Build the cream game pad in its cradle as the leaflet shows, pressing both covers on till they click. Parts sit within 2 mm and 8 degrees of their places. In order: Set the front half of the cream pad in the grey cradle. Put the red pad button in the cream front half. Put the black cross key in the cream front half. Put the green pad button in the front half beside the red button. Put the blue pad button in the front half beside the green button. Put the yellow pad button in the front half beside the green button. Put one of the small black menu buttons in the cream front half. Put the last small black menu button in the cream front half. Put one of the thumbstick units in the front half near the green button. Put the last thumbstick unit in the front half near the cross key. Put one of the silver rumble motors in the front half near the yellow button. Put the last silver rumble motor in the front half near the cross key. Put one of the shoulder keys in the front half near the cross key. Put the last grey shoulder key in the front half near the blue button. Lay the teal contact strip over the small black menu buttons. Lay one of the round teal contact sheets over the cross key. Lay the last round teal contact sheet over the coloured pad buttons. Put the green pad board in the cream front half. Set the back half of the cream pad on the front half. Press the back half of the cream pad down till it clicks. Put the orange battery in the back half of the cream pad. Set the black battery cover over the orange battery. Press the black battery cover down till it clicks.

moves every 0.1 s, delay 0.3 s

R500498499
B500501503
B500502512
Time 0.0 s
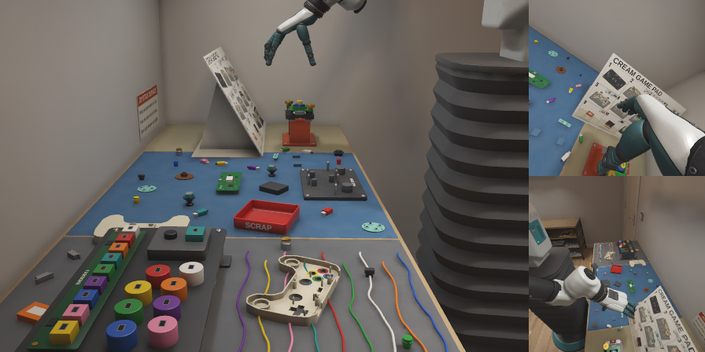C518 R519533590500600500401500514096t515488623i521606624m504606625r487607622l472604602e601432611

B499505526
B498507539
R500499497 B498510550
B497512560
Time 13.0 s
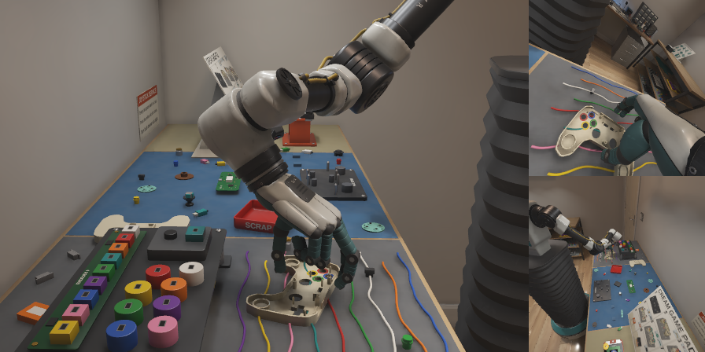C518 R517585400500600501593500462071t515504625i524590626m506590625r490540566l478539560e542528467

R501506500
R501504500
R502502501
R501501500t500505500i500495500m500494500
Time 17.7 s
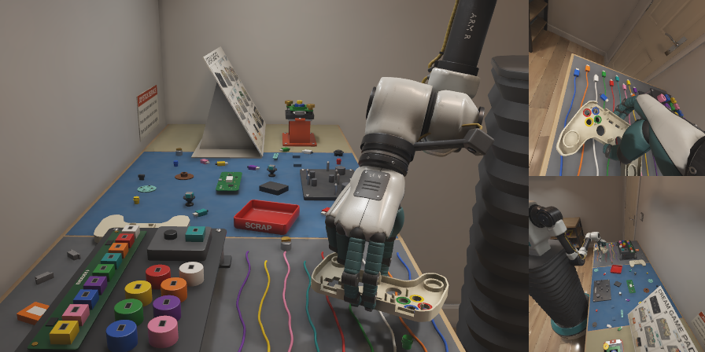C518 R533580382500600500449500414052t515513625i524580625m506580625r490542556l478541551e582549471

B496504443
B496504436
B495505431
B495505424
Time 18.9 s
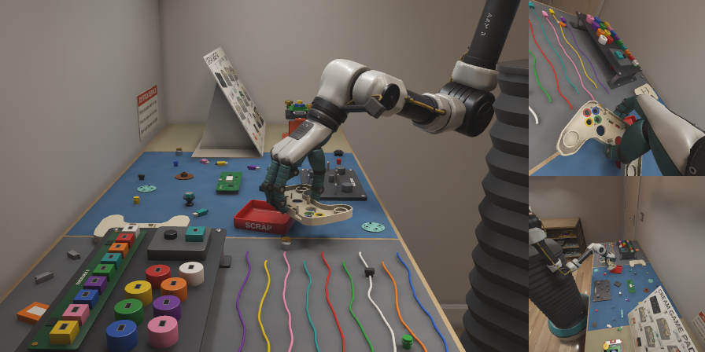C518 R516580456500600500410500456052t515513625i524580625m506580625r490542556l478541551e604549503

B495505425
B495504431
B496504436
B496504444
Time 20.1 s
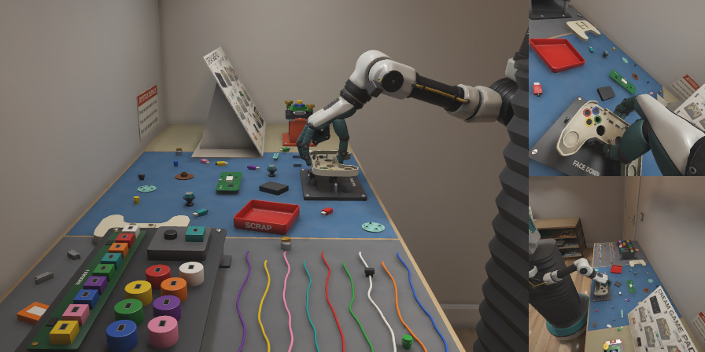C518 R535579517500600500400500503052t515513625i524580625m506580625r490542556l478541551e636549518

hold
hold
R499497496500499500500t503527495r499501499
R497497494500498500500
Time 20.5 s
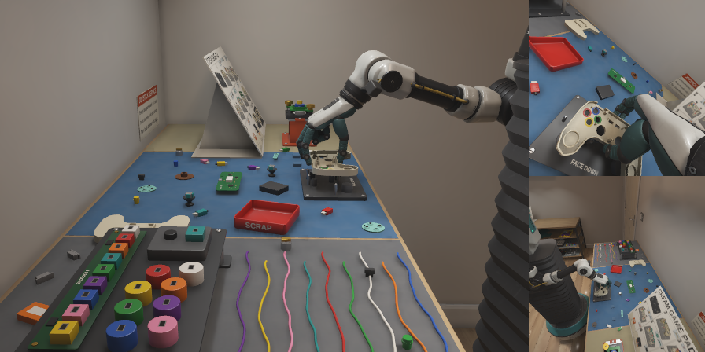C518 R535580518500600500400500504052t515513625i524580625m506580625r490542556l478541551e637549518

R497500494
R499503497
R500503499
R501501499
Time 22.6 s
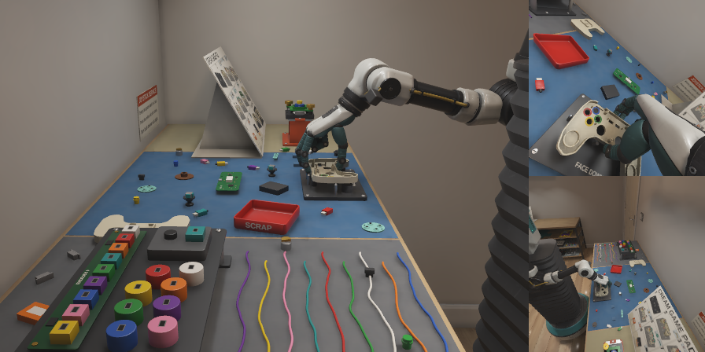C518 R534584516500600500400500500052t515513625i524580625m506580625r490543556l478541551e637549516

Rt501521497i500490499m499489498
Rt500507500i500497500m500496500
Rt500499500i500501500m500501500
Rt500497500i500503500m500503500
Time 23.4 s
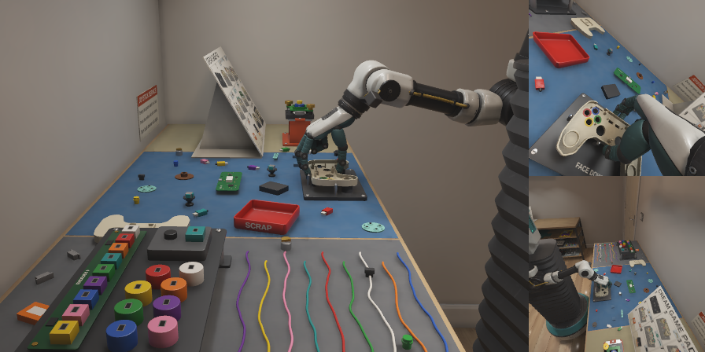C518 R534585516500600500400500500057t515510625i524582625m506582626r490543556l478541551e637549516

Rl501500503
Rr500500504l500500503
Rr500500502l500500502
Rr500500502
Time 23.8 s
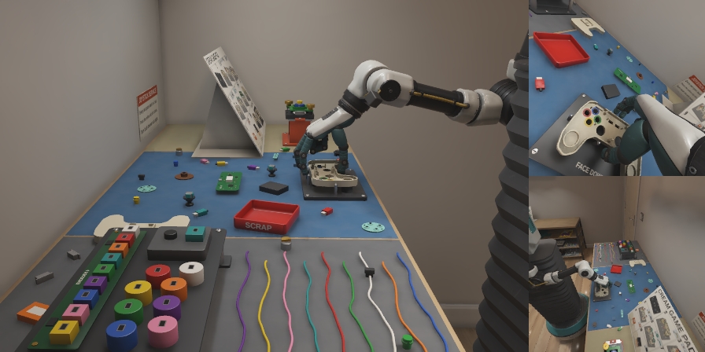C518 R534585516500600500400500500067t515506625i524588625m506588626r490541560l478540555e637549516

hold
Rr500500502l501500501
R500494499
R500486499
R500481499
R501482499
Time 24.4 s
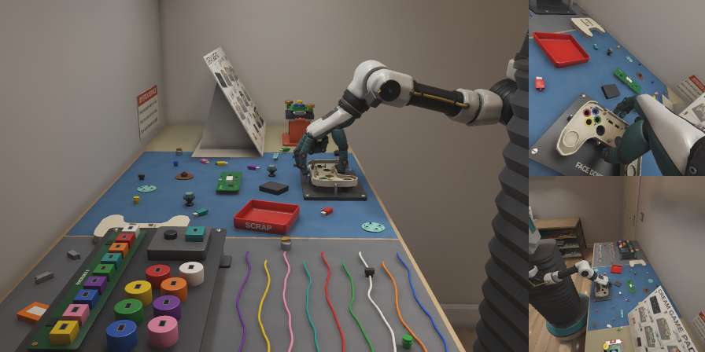C518 R534585516500600500400500500067t515506625i524588625m506588626r490540565l478540558e637549516

R501487499
R500490499
hold
hold
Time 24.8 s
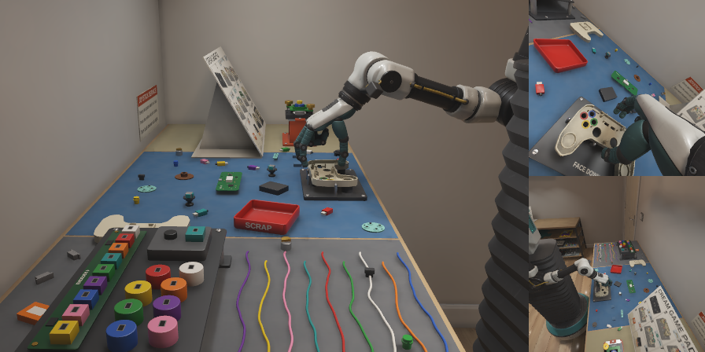C518 R534579516500600500400500500067t515506625i524588625m506588626r490540566l479540559e636549517

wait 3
Ri499501500m500499499
Rt500496500i498505501m499488496
Rt500489500i495512500m499466479
Rt500484499i493515499m500460462
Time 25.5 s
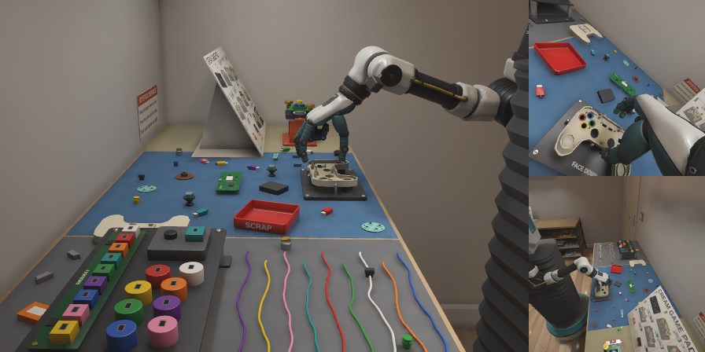C518 R534577516500600500400500500067t515506625i524588625m506588626r490540566l479540559e635549517

Rt500486498i493512497m500472459
Ri496506498m501489474
hold
Rm500499494
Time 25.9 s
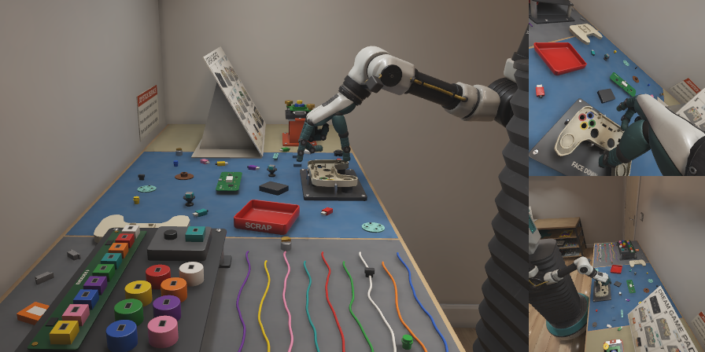C518 R534577516500600500400500500068t515493624i518602625m505549596r490540566l479540559e635549517

Rm500500495
hold
hold
hold
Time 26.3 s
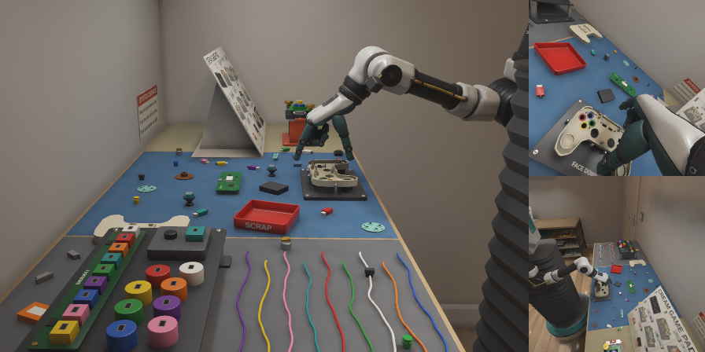C518 R534577516500600500400500500072t515488623i515606624m506543578r490540566l479540559e635549517

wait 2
R505500511
R509502524500502500500
R515504539500503501500
R518506548500504501500
R520507554500505500500
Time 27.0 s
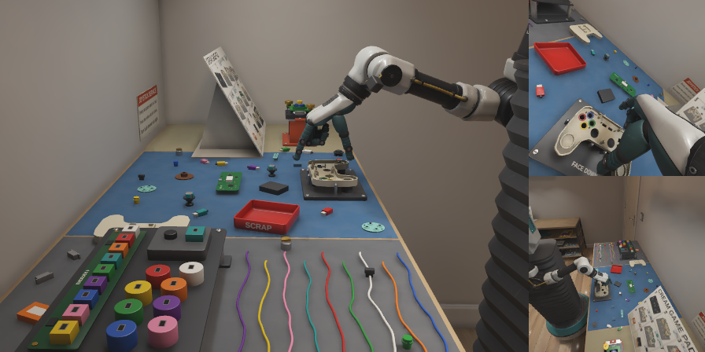C518 R535577517500600500400500500072t515488623i515606624m506543574r490540566l479540559e636548519

R520507555500506500500
R520508553500506500500
R519510551500505500500
R515513541500504500500
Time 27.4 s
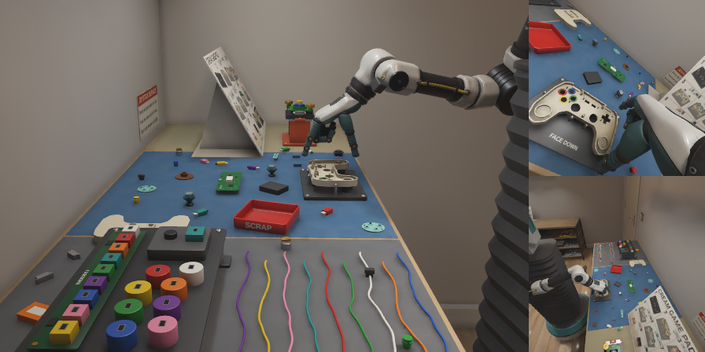C518 R540580532500600500400500504072t515488623i515605624m506543574r490540566l479540559e645542541

R511515532
R507515518
R503512508501501500500t500511502i500490502
R501508501t500516500i500482497
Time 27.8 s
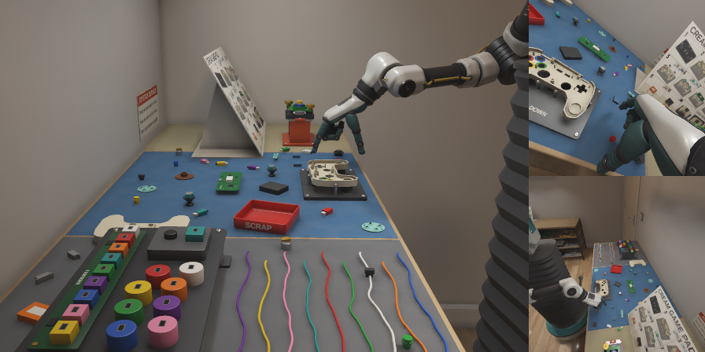C518 R548584555500600500401500512072t515488623i515605624m506543574r490540566l479540559e652527562

Rt500515499i500483496
Rt500510494i500486487
Rt500511487i501488485
Rt501511485i501490489
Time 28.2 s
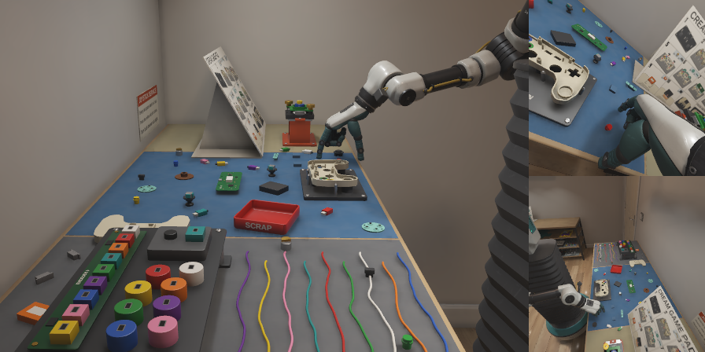C518 R550590560500600500401500514057t515497625i515595625m506543574r490540566l479540559e654526563

Rt501511488i501490495
Rt501512494i501489499
Ri501495500
Rt501510499i501495500
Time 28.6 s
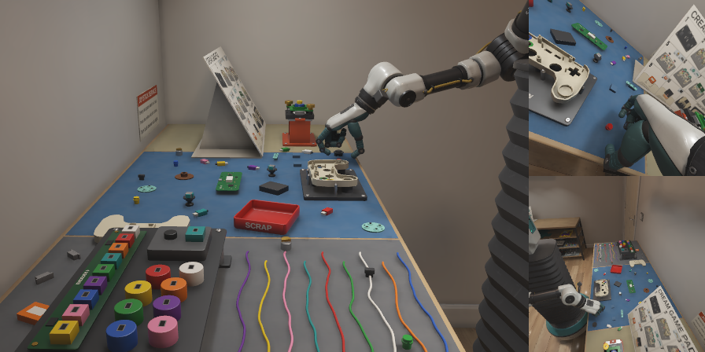C518 R550590560500600500401500514032t516513612i516576608m506543574r490540566l479540559e654527562

Rt500498499i501498499r500500499
Rt500504498i501491496m500500498r500500497l500500498
Rt500499500i500498500m500500501r500499500l500499500
Rt500502501m500500501r500500501
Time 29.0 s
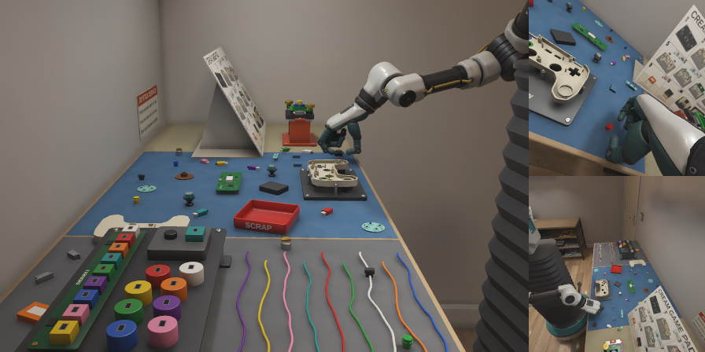C518 R550590560500600500401500514015t517526607i517568608m506543574r490540566l479540559e654527562

Rt500502501
Rt501507498i501493498m500500499r500501499l501501500
Rt501502500i500501500m500501500r501500500l500500501
Rr500500501
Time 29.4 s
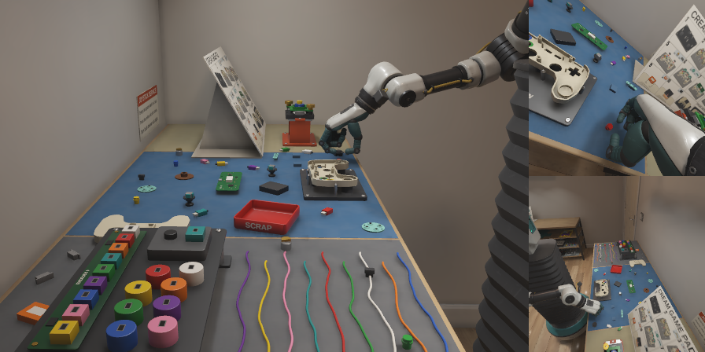C518 R550590560500600500401500514012t517527606i518563607m506543574r490540566l478539559e654527562

Rt500498501i499504501m500500501r500500501
hold
hold
hold
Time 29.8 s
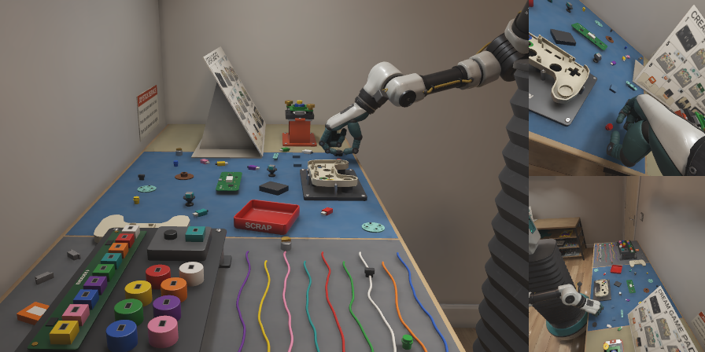C518 R550590560500600500401500514008t518530606i518563607m506544574r490540566l478539560e654527562

hold
R499499499
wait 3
R498501496500501500500
R496503494500503500500
R496505494
R498506496500502500500
R499505498
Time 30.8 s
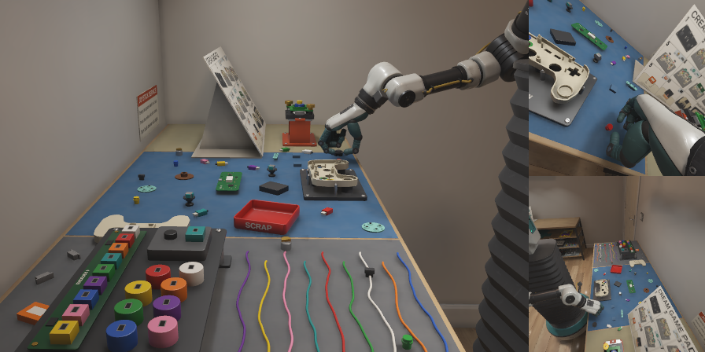C518 R550590560500600500401500514010t518529606i518565607m506543575r490540566l478539560e653527562

R500504499
R500502499
R500502499
hold
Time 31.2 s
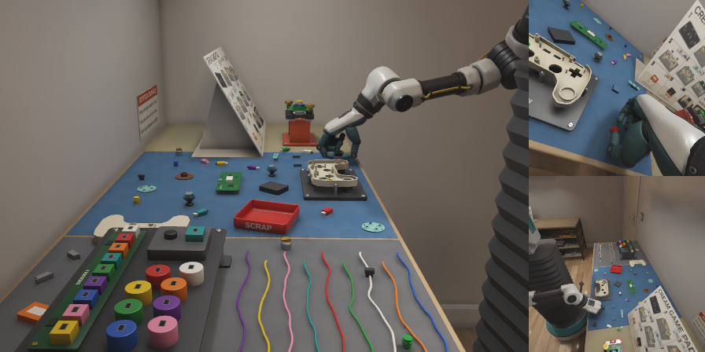C518 R549593558500600500401500517010t518529606i518565607m506543575r490540566l478539560e653531557

hold
hold
Rt500505500i501495500
hold
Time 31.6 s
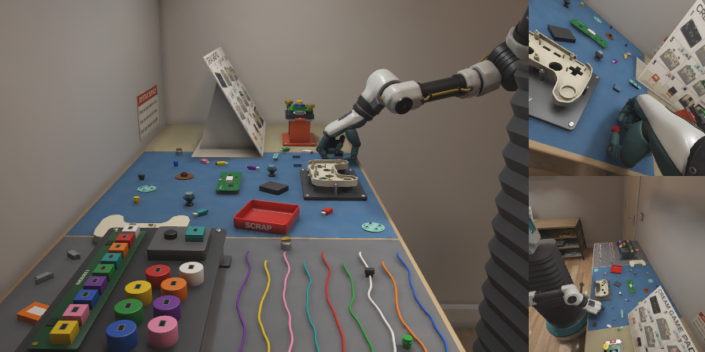C518 R549594558500600500401500517010t518529606i518565607m506543575r490540566l478539560e652532556

hold
Ri500495500
Rt500501500
Rt500497500i500495500
Rt500499499i500499499m500500499r500500499l501501499
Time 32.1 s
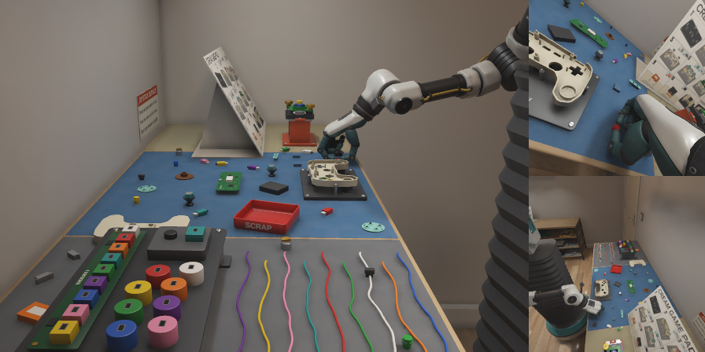C518 R549594558500600500401500517003t518534606i519560608m506543574r490540566l478539560e652532556

Rt500501499m500500497r500500497l501501498
Rt500504499i500499499l501500497
R500498499t500503499m500500497r500500497l500500497
R500497499m500500498
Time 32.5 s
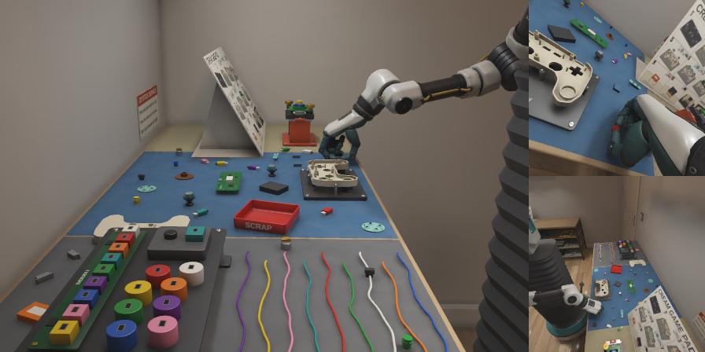C518 R549594558500600500401500517003t518532606i518556608m506543574r490540566l478539560e652532556

R500495499m500500498r500501498
R500492499
R500488499
R500487499
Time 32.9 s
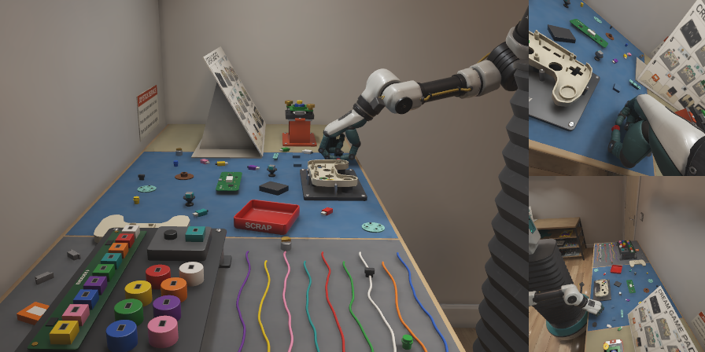C518 R549594558500600500401500517001t518534606i518557608m506543571r490540563l479539556e652532557

R500488499
R499491499
R499493499
R500496499
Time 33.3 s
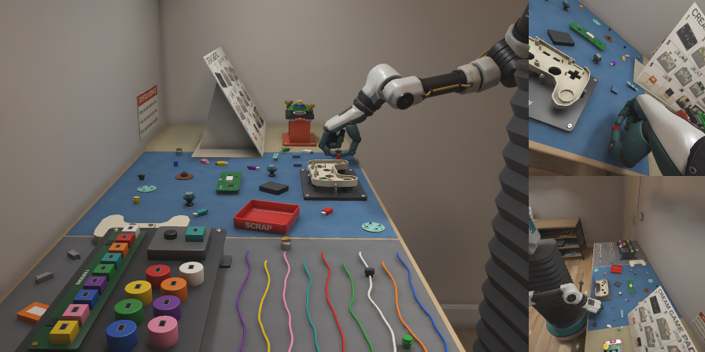C518 R549590558500600500401500517001t518534606i518557608m506543569r490541562l479539556e653530559

hold
hold
hold
R499487496
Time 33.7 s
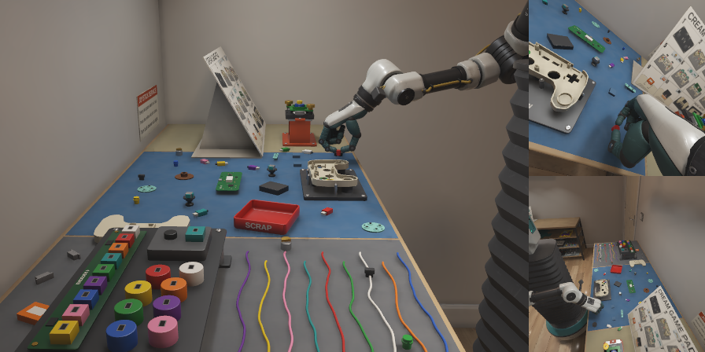C518 R549588558500600500401500517001t518534606i518557608m506543569r490541562l479539556e653528561

R498476491500499500500
R493471477500495501500
R490476461499490502500
R486484449498485503500
R485491444498481503500
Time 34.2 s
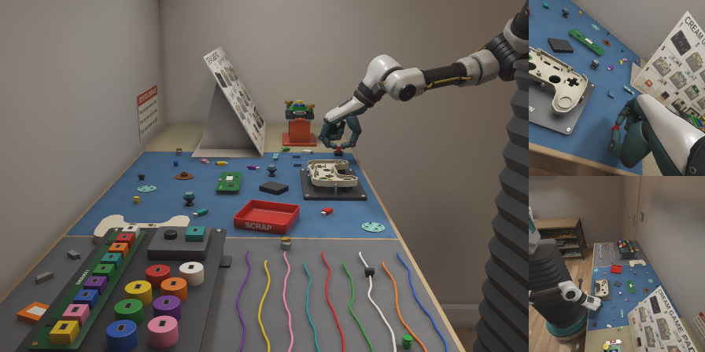C518 R548584557499600500401499516001t518534606i518557608m506543569r490541562l479539556e652526563

R485497442499478504500
R485498442499476505500
R486499443499476505500
R485500443499477505500
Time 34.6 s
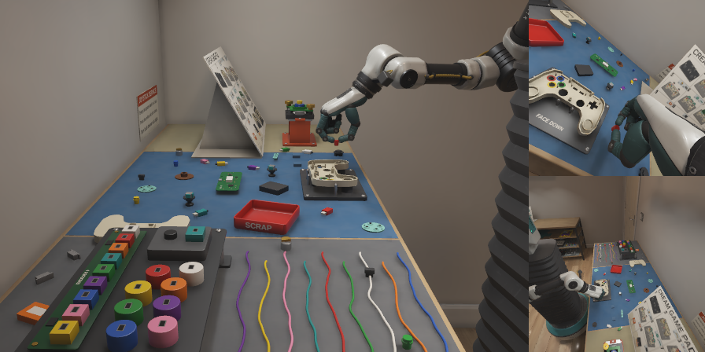C518 R544577540496600498400496499001t518534606i518557608m506543569r490541562l479539556e649534554

R486503446499480504500
R487506449500482504500
R490511460500487503500
R493516472500492502500
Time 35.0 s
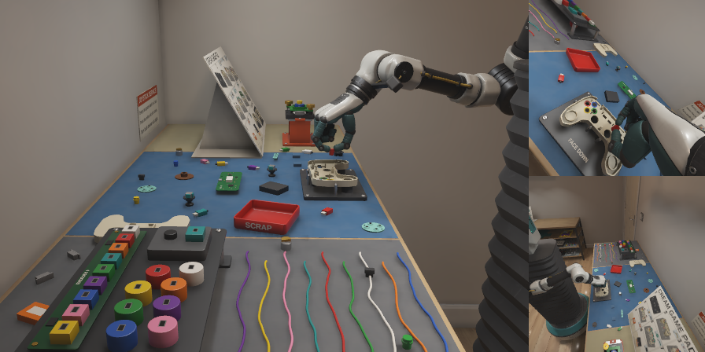C518 R538577518491599495406490468001t518534606i518557608m506543569r490541562l479539556e643544535

R497516485
R500512494
R501507499
hold
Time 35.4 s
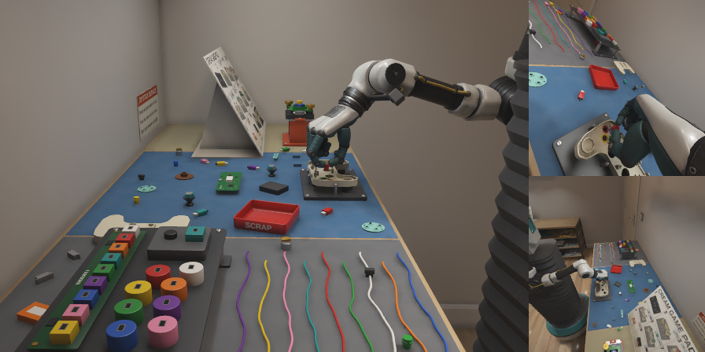C518 R533582502488599493414486451001t518534606i518557608m506543569r490541562l479539556e637548520

hold
R500499499
hold
hold
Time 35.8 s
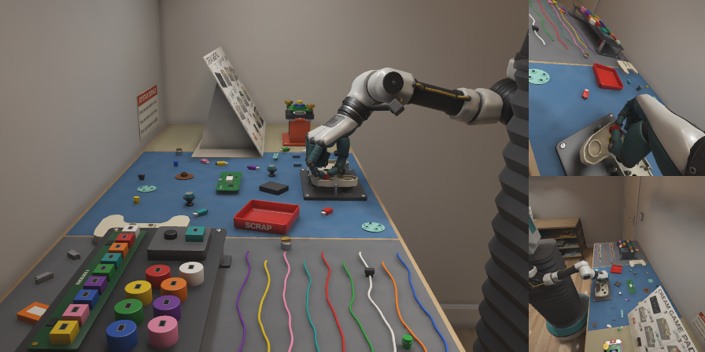C518 R533586501488599493414486451001t518534606i518557608m506543569r490541562l479539556e638549518

hold
R500501499
R500503500
R500503499
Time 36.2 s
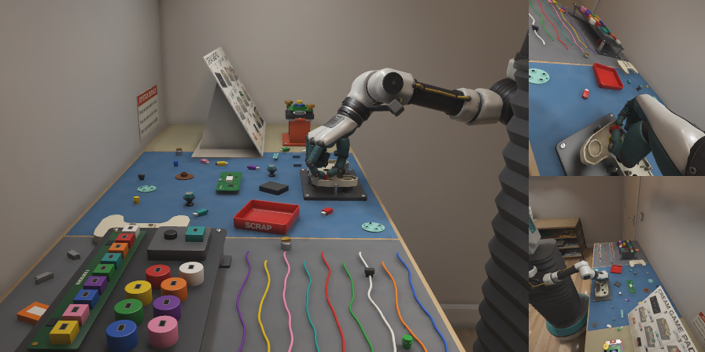C518 R533586501488599493414486451001t518534606i518557608m506543569r490541562l479539556e638549518

hold
Rt500501500
hold
hold
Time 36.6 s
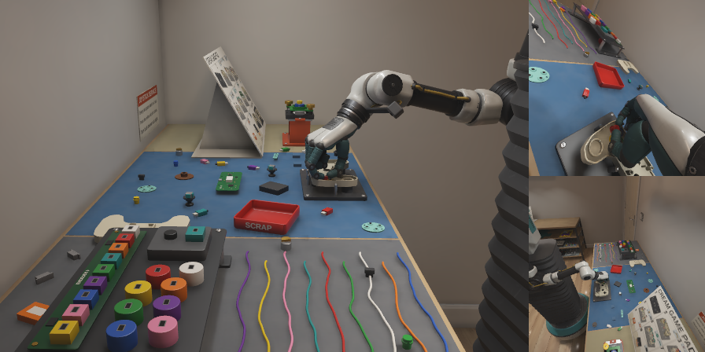C518 R533587501488599493414486451001t518534606i518557608m506543569r490541562l479539556e638549517

Rt500501500
Rt500500499i500501500
Rt500498500i500502500
hold
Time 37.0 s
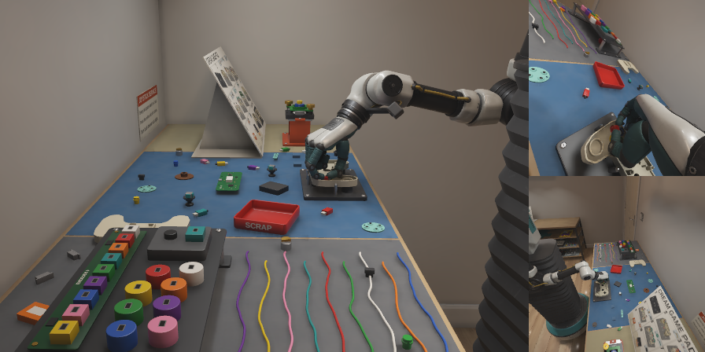C518 R533587501488599493414486451001t517534606i518557608m506543569r490541562l479539556e638549517

hold
hold
Rt500497500i499504501
hold
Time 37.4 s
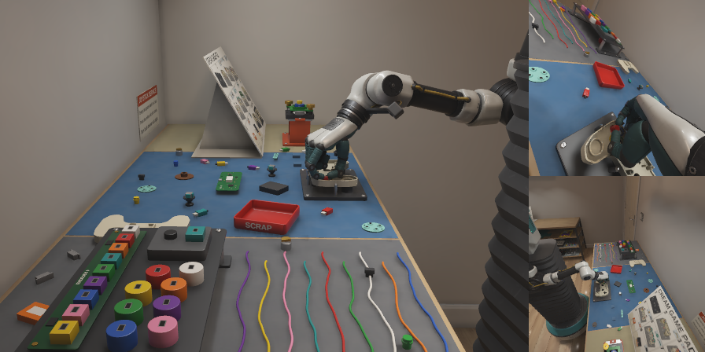C518 R533587501488599493414486451003t518533606i519558607m506543569r490541562l479539556e638549517

Ri499505501
R500499499t500496501
R500500499
hold
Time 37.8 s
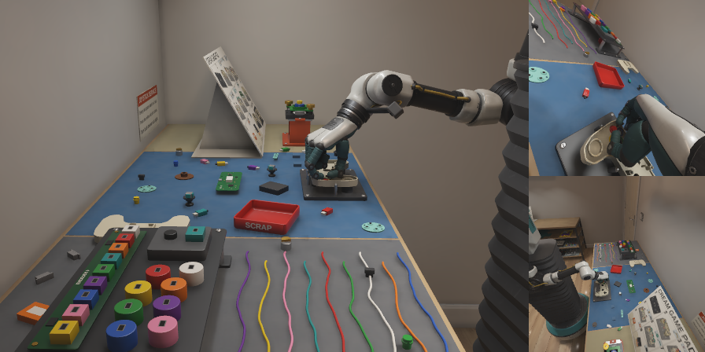C518 R533587501488599493414486451005t518532606i518560608m506543569r490541562l479539556e637549517

Rt500499501i500501500m500500505r500499504l500500504
Rt500503499i501496498m500500504r500499503l500500503
Rt500507497i501492496m500501500r499500500l501500500
R501494501t500505497i501494497m500500498r500500498
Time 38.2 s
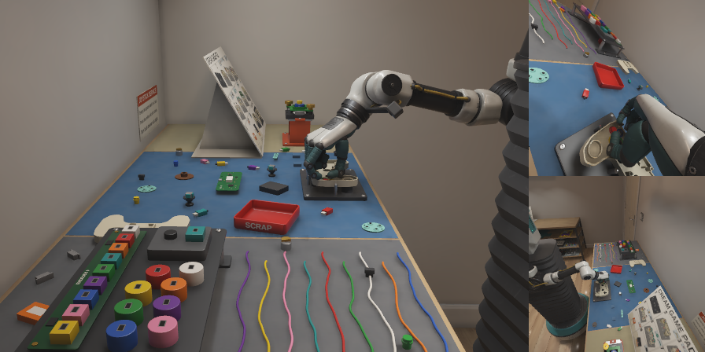C518 R533587500488599493414486451008t518530606i518562608m506543570r490541562l479539556e637549517

R501482502t500498500i500503500m500500499r500500499l500500499
R503473513500502500500t499489503i498513503m500500502r500500502l500500502
R507473528500505500500t499487503i498514503l500500502
R511479542499512499500m500500502r500500502
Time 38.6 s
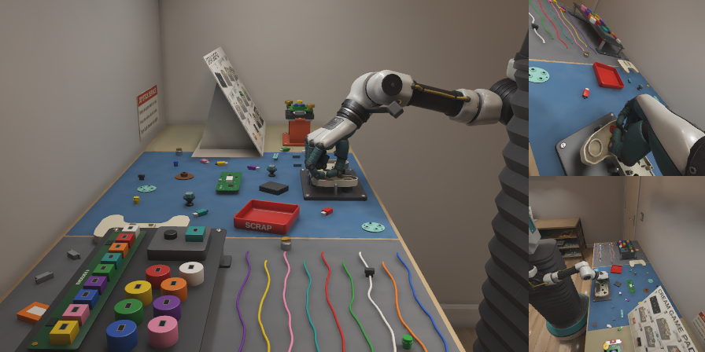C518 R533586501488599493414486451000t518536603i519556605m506543571r490540563l479539557e637549517

R514487550499519499500m500500502
R514494553499525498500r500500501
R514497552499529498500i500501500
R513498551498532498500
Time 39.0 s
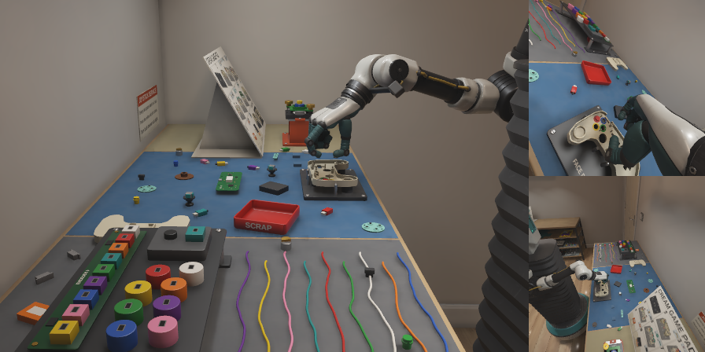C518 R535578510488599493411486457018t517523606i517570608m506543573r490540565l479539559e640546529

R512499549499533497500
R511499548499533497500
R511499548500533496500
R512499548500533496500
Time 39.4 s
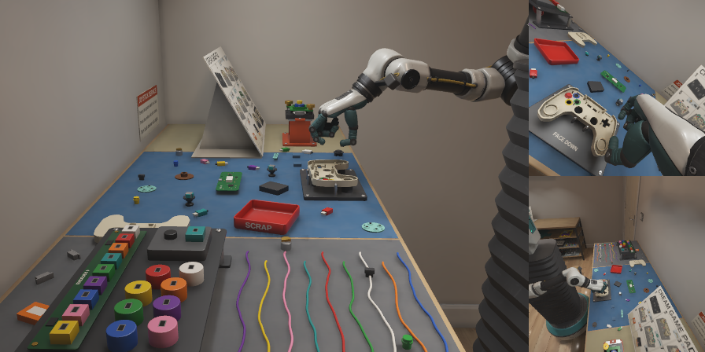C518 R541576533489599495401489498020t517522607i517572608m506543574r490540566l479539559e649539546

R512499549500533495500
R512501550500532495500
R512503551500531495500
R512509549501528496500
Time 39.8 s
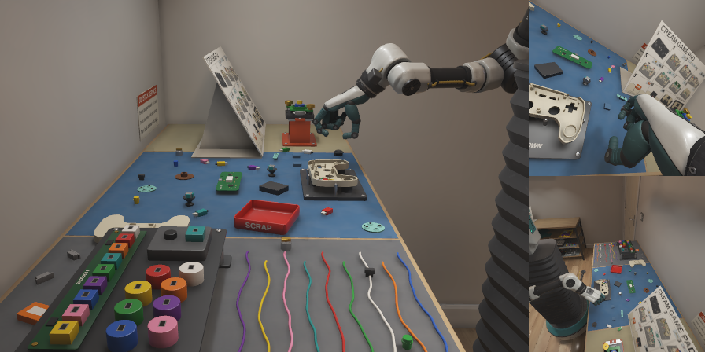C518 R546576552492600498409494540020t517522607i517572608m506543574r490540566l479539559e652533555

R511517543501524496500
R508524530501517497500
R504526516500509498500
R501522506
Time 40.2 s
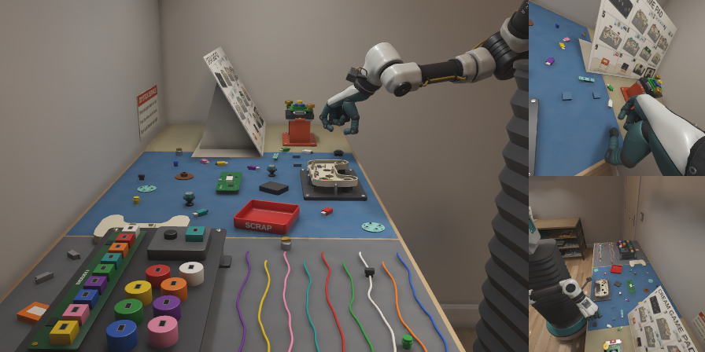C518 R551578570497600500428498570020t517522607i517572608m506543574r490540566l479539559e650526563

R500515501501501500500
R500508499
R500503499
R500501499
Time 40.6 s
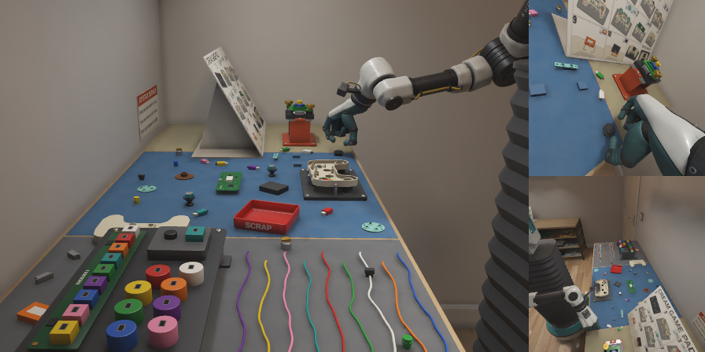C518 R553589579501600500440501580020t517522607i517572608m506543574r490540566l479539559e649530559

hold
hold
hold
R500503499
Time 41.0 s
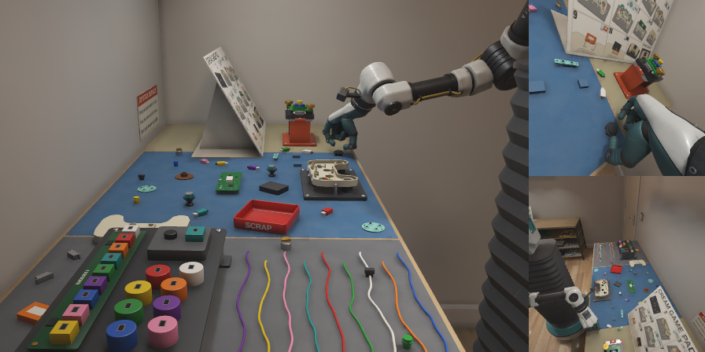C518 R553590579500600501440500580020t517522607i517572608m506543574r490540566l479539559e649532557

R499507499499499500500
R499509499
R499506499
R500503499
R500501499
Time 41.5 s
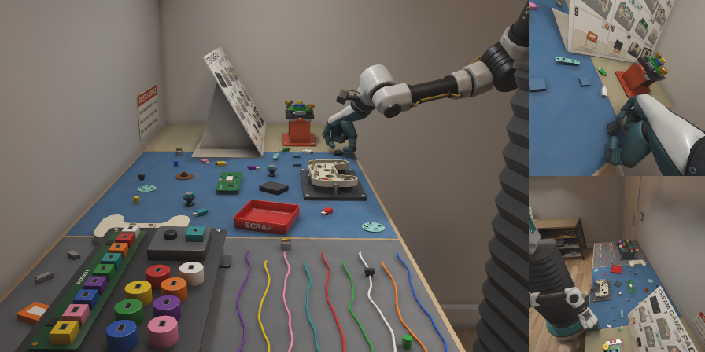C518 R553592579500600500440500580020t517522607i517572608m506543574r490540566l479539559e648532556

hold
hold
hold
Rt500505500i500495500
